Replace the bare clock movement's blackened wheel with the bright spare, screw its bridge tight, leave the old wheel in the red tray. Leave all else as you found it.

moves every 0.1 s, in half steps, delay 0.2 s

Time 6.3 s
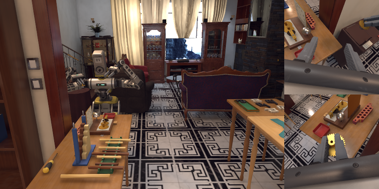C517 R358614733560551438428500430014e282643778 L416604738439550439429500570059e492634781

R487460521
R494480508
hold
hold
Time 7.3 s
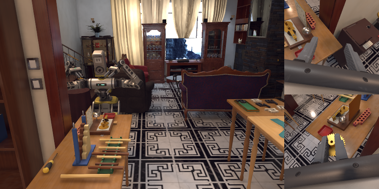C517 R356604737562550439430500429014e283637776 L417604738440550438428500570059e493634782

L501498501 B509500532
R501500499 B511501538
B512501544
L503500500 B514501550
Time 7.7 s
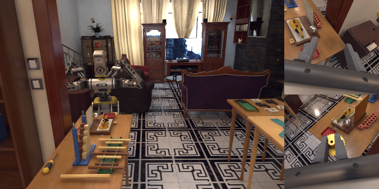C517 R366604732567550445436500423014e291637763 L427604738445550433422500563059e499634789

B515500556
R501500499500498500500 B516501560
B517501564
B519501568
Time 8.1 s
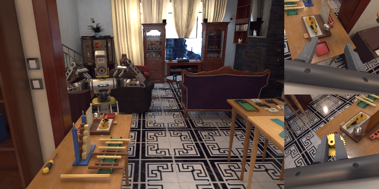C517 R386604724575550456450500414014e307637741 L445604739457550425413500550059e508634803

B520501572
B521502575
R501498501 L501500501 B521502578
B522501580
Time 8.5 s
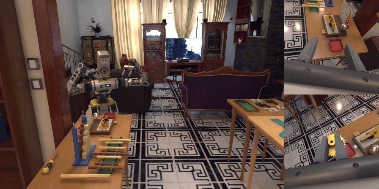C517 R413605718583550474470500405014e334637718 L467604746474550418405500530059e516634822

B522501581
B522502582
B523502583
B523502583
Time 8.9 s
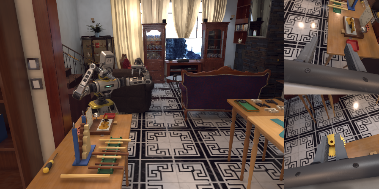C517 R445604719587550495494500400014e369637699 L491604760495550414400500506059e519634845

B522502582
B522502581
B522501580
B521501578
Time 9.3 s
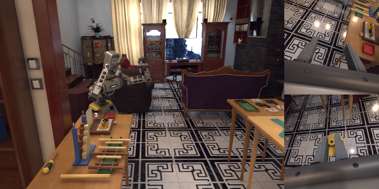C517 R477604729585550517520500402014e408637690 L511604779517550415402500480059e517634869

B520501575
B520502571
B519501567
B517501564
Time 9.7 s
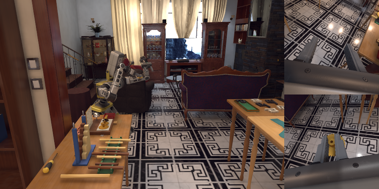C517 R504604744579550537542500409014e445637690 L525604802536550421409500458059e510634890

B516501559
B515501554
R499500499 B514501549
L499500499 B512500544
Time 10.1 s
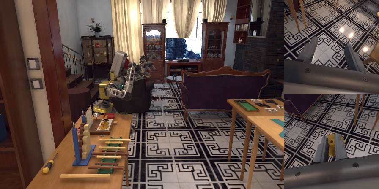C517 R522604761570550551559500419014e474637697 L532604822551550430419500441059e500634905

B510500538
L500500497 B508500531
B507500525
B505500518
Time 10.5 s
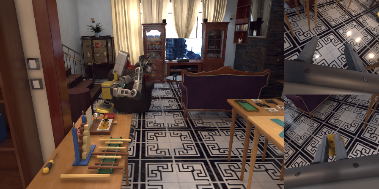C517 R532604774563550560569500427014e491637703 L534604835559550437427500431059e493634913

B503500512
R497498497500502500500 L499500499
B502500500
B505500496
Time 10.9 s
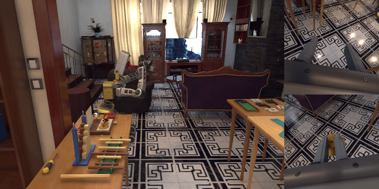C517 R536604780560550563572500431014e497637706 L535604841562550440431500428059e490634916

B509500494
B513500491
B517500489
B520500486
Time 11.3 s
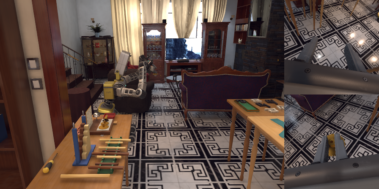C517 R538604778561550561571500429014e498637705 L538604839562550439430500429059e496634914

B524500483
B528500480
L501500499 B531499478
B535499476
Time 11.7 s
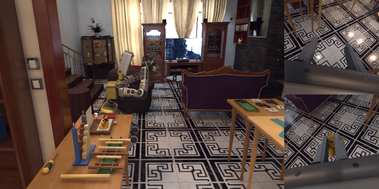C517 R546604773564550558567500426014e503637701 L549604834559550436427500432059e512634911

B538499473
B542499470
R501500499 B545499468
B548498467
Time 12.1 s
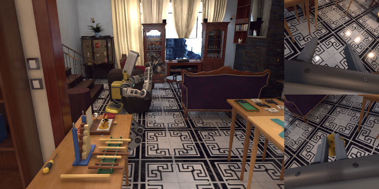C517 R559604763568550553561500421014e511637695 L567604824553550432422500438059e537634903

B550498465
R499500499 B553498462
B556498460
B559498459
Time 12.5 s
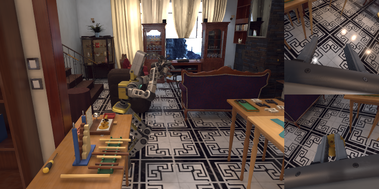C517 R575604748574550546553500415014e520637685 L589604808546550427415500447059e569634889

L501500499 B561498457
B563497455
B565497454
B567497453
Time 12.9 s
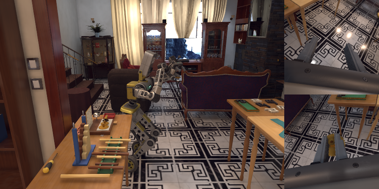C517 R592604728579550536541500409014e530637672 L614604785536550421409500458059e605634868

B569497451
B570497450
B571497450
B573497449
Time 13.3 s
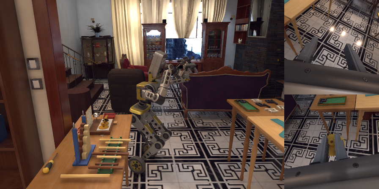C517 R609604703583550524527500404014e539637656 L639604756524550417404500472059e642634839

B574496448
B574496448
B574496448
B574497447
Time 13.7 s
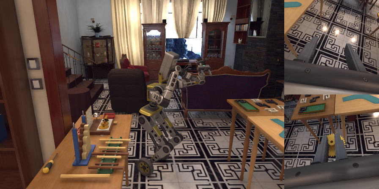C517 R622604673586550510512500401014e546637638 L660604721510550414401500488059e677634802

B574497447
B574496448
B574496448
B574497448
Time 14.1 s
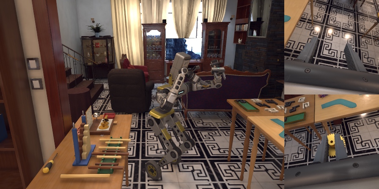C517 R630604641587550496495500400014e550637619 L676604682496550414400500504059e706634759

B573497449
B572497449
B570496450
B569497451
